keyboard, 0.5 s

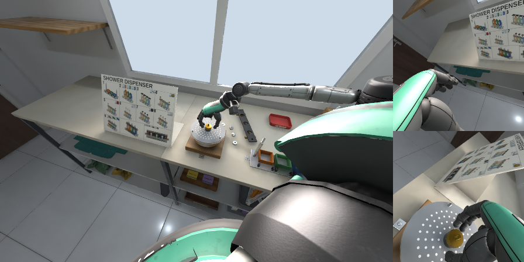R 66 434 450, 1 100 -1, -97 1 25, 42, tips 15 18 124, 23 75 125, 6 76 125, -10 40 66, -21 40 59. L -361 163 127, 0 100 0, 53 0 -85, 96, tips 15 12 123, 21 -106 124, 4 -106 125, -13 -107 122, -28 -104 102. Base. Head -32 45. Camera 555, 1 72 69, 100 -2 0

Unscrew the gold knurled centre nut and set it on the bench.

R> a2 s1 e40 x1 little 0 -1 1
